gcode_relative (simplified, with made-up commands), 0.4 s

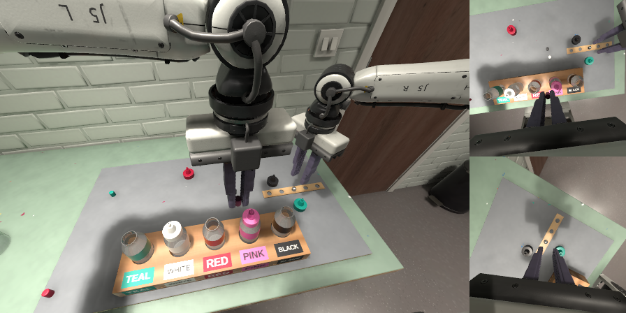R 449 -258 93, -1 1 -100, -94 -34 1, 25. L 334 -54 206, 0 1 -100, 0 -100 -1, 12. Base. Camera 151 -15 489, 71 -13 -69, -18 -98 0

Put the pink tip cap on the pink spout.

T1 G91 G1 X7.3 Y-3.8 Z-38.8
T2 G91 G1 X0.1 Y-27.0 Z-22.8 A0.0 B0.0 C0.0 S0.0
